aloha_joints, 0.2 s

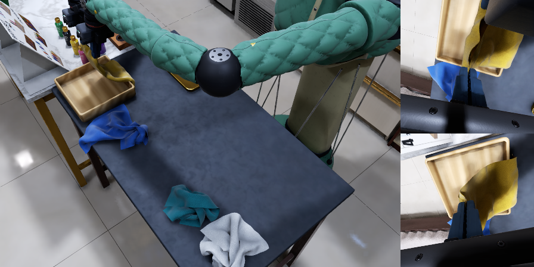R joints 85 63 -88 102 -95 76 123, 809 -407 216, 18 11 -98, -98 -10 -19, 2. L joints 90 -1 -94 78 80 -80 -4, 802 -302 230, 20 -6 -98, -97 -12 -19, 2. Torso joints 726. Base. Camera 992 712 1104, -30 -50 -81, -86 51 0
[1.578, -0.015, -1.641, 1.354, 1.393, -1.397, -0.064, 0.02, 1.476, 1.100, -1.533, 1.777, -1.659, 1.318, 2.139, 0.02, 0.726, 0.000, 0.000, 0.000]

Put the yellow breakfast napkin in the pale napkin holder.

[1.572, -0.022, -1.659, 1.307, 1.381, -1.367, -0.099, 0.00, 1.475, 1.069, -1.549, 1.730, -1.671, 1.286, 2.124, 0.04, 0.722, 0.000, 0.000, 0.000]
